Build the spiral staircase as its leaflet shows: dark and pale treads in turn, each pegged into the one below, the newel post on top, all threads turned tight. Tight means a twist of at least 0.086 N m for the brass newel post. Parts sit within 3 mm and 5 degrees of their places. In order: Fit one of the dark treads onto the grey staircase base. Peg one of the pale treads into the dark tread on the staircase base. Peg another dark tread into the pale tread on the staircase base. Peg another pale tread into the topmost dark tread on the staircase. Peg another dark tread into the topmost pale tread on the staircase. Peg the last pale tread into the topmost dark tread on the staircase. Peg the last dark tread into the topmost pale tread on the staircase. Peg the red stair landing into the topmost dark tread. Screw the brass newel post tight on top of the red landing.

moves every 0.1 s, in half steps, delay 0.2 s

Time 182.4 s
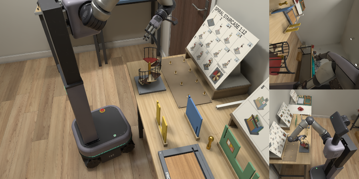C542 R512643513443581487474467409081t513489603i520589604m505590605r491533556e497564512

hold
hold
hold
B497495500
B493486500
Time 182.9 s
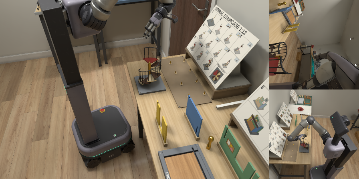C542 R512641513442581487474467409081t513489603i520589604m505590605r491533556e496562511

B488476500
B483467500
B478458501
B474450501
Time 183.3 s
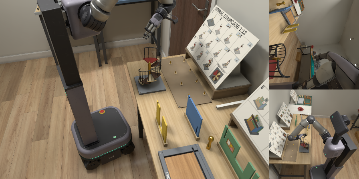C542 R512641508442581487474467409081t513489603i520589604m505590605r491533556e496562506

B471444501
B469440500
B468438500
B467437501
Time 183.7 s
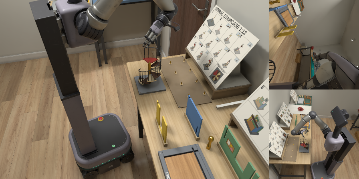C542 R511641486442581487474467409081t513489603i520589604m505590605r491533556e495562484

B468438501
B469440501
B471444500
B474450500
